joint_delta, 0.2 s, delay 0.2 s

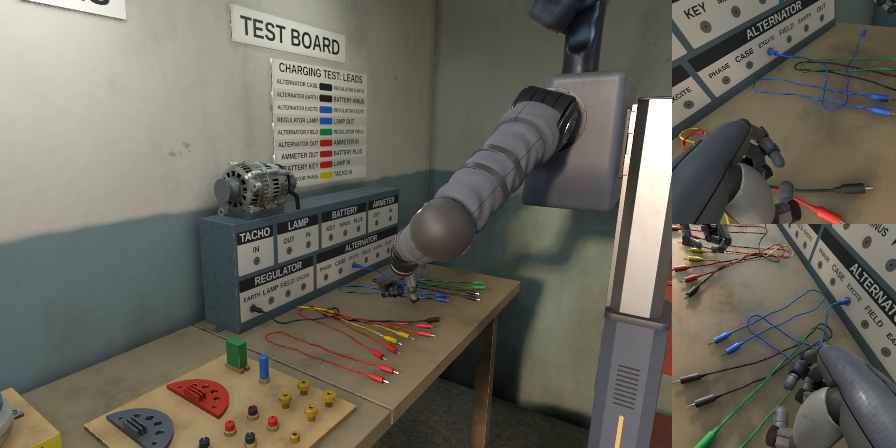R joints 44 62 -71 108 83 -50 -3, 403 -207 108, -36 8 -93, 67 72 -20, 10, tips 18 29 106, 18 65 108, 7 44 74, -10 40 66, -21 39 59. L joints 17 61 -61 120 34 -35 47, 366 157 66, -16 -30 -94, -92 38 3, 8, tips 18 -31 106, 18 -64 108, 7 -44 74, -10 -40 66, -22 -39 60. Torso joints 812. Base. Camera -129 1115 496, 59 -78 -21, -80 -60 0

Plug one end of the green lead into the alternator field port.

R448502504438661457056501t500499500i500500500m500500500r500499500l500500500 L559467401468587544308501t499500500i500500500m500500500r500500500l500500500
